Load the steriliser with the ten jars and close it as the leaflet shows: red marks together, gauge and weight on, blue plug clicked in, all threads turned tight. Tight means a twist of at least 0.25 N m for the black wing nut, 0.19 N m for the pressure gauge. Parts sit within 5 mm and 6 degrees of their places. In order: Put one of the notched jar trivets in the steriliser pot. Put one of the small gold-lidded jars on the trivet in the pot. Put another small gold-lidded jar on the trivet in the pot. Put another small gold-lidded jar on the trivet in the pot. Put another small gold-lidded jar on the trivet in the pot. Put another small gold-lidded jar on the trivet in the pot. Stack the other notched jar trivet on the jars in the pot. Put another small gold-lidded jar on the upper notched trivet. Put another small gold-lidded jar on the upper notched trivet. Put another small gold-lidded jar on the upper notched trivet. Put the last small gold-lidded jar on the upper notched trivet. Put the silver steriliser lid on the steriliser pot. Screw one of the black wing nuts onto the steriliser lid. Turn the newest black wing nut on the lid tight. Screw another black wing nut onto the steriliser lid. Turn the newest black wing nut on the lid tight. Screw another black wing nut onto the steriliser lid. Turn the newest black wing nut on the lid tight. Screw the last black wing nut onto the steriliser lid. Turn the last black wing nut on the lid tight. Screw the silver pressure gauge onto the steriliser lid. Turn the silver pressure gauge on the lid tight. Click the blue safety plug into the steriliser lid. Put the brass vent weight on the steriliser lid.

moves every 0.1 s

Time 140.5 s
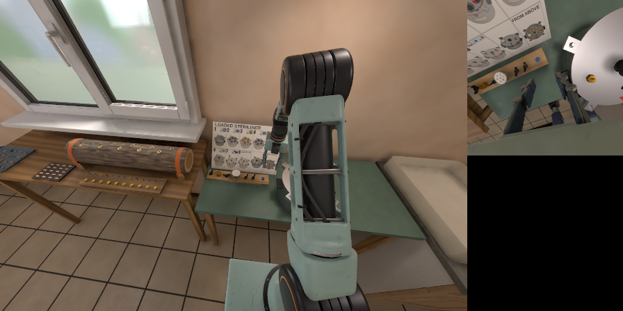C545 R541648381501600500598499481051e526522315

R465513514501458501500e495510510
R466513514501458500500
R465515514500458500500
R467522514500460500500
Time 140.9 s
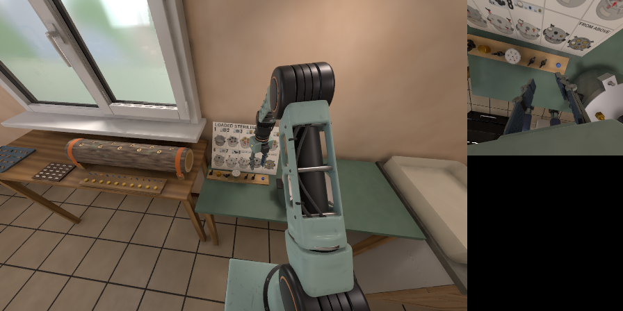C545 R525654388501600500590500544051e524527321

R469530513501462500500
R476537510501471500500
R485540507501482501500
R492533503500491501500
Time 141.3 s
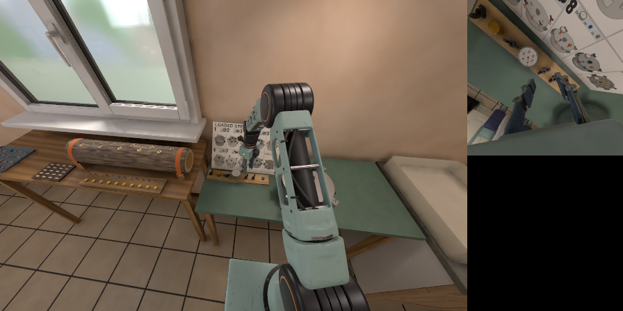C545 R515669392501600500562500579051e523539329

R498521501
R499509500
R501503500501500500500
hold
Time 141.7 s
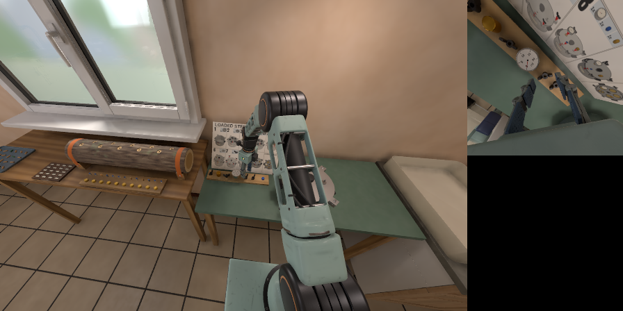C545 R514675393500600500560500580051e522543331

hold
hold
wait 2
R499506499
R499512499
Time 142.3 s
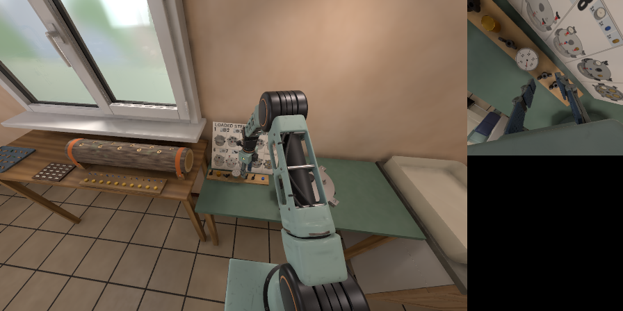C545 R514676392500600500560500580051e522543332

R500515500
R500515501500499500500
R500513500
R500510500500500500500
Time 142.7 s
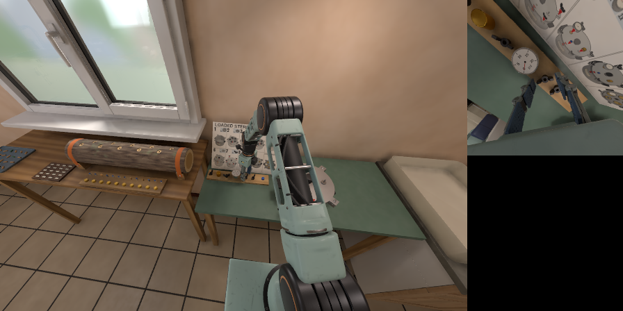C545 R514682392501600500559500581051e522547334

R500505500
hold
hold
R500500500500500500479
